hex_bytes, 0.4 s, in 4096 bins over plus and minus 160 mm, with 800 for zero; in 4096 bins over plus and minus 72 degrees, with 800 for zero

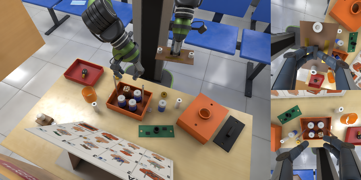R -37 483 404, 0 100 0, -94 0 35, 38, tips 0 -28 145, 12 27 147, -12 27 147. L 154 467 511, 1 100 4, -24 4 -97, 5, tips 0 10 142, 12 -12 145, -12 -12 145. Base. Camera 693, -1 82 57, 100 2 0

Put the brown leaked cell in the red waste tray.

6E68EF97C7B37DDB28B42800800800800800800800800800801800800800800800FFF80080781380080D7F480080C800800800800
